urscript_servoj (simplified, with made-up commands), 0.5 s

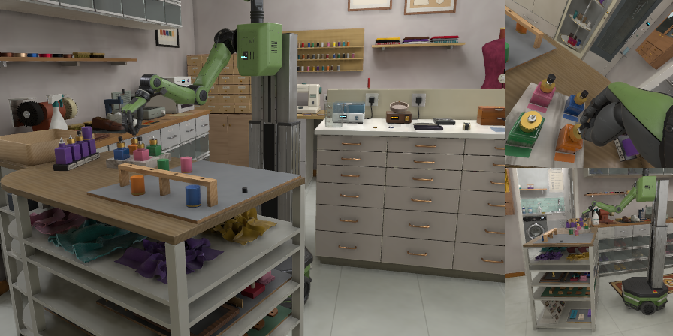R joints 38 3 72 -70 3, 681 -184 1007, 6 0 -100, 100 -7 6, 6, tips 14 36 124, 25 57 126, 6 57 125, -10 37 62. Torso joints 825. Base. Camera 1860 1159 1260, -81 -53 -24, -55 84 -2
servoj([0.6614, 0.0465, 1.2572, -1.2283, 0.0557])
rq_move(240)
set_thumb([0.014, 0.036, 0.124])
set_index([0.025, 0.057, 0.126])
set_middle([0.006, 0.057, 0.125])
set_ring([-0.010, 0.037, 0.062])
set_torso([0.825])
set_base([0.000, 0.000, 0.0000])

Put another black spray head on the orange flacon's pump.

servoj([0.6573, 0.0463, 1.2368, -1.2062, 0.0560])
rq_move(255)
set_thumb([0.017, 0.055, 0.117])
set_index([0.021, 0.044, 0.121])
set_middle([0.006, 0.049, 0.121])
